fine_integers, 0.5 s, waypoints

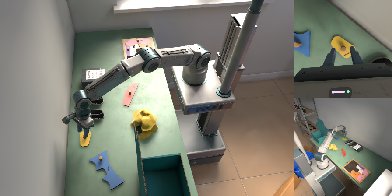R 730 302 864, 16 12 -98, 64 -77 0, 40. Base. Camera 535 1014 1936, -12 -63 -77, -99 16 1
73011,30246,86447,-28823,-10381,-2949,4043,0,0,0

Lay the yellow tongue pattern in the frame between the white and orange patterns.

73002,30133,82378,-28777,-10203,-2892,4043,-6,0,2
